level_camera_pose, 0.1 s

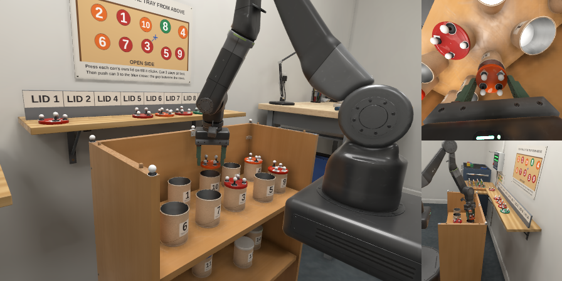R 11 262 817, -1 98 17, -100 1 -7, 70. Base. Camera 390, 1 22 98, 100 -4 0
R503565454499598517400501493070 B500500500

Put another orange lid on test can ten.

R503570454499598518400500493060
